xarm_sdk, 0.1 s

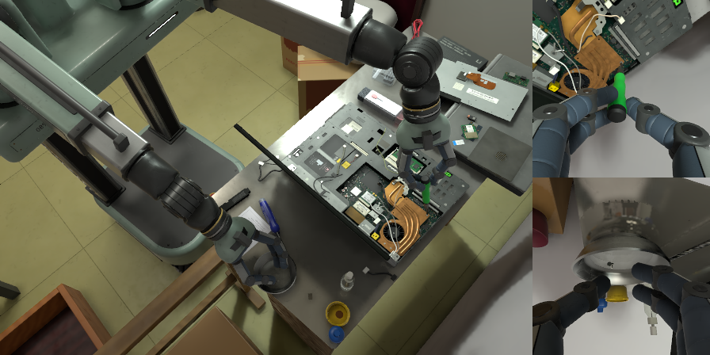R 681 -124 36, 70 10 -71, -15 99 -1, 20, tips 0 -19 146, 12 18 147, -12 18 147. L 832 176 134, 40 -17 -90, 74 64 21, 6, tips 0 11 145, 12 -11 146, -12 -13 146. Camera 864 -259 828, -36 32 -87, 78 62 -10
right.set_servo_cartesian([681.3, -123.8, 36.4, -179.4, 45.1, -171.1])
right.set_gripper_position(133)
right.move_thumb(0.0, -19.0, 145.7)
right.move_index(11.5, 17.8, 146.7)
right.move_middle(-11.5, 18.0, 146.9)
left.set_servo_cartesian([832.1, 175.7, 134.2, 166.8, 22.4, 125.9])
left.set_gripper_position(43)
left.move_thumb(0.0, 11.3, 145.5)
left.move_index(11.5, -11.1, 146.1)
left.move_middle(-11.5, -13.3, 146.2)

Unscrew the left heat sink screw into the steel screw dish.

right.set_servo_cartesian([681.3, -123.9, 36.2, -179.4, 45.1, -171.1])
right.move_thumb(0.0, -19.1, 145.7)
right.move_index(11.5, 17.7, 146.7)
right.move_middle(-11.5, 17.6, 146.9)
left.set_servo_cartesian([836.6, 175.5, 132.3, 170.5, 23.2, 137.9])
left.set_gripper_position(0)
left.move_thumb(0.0, -4.0, 138.4)
left.move_index(11.5, 0.5, 141.3)
left.move_middle(-11.5, 0.7, 140.9)
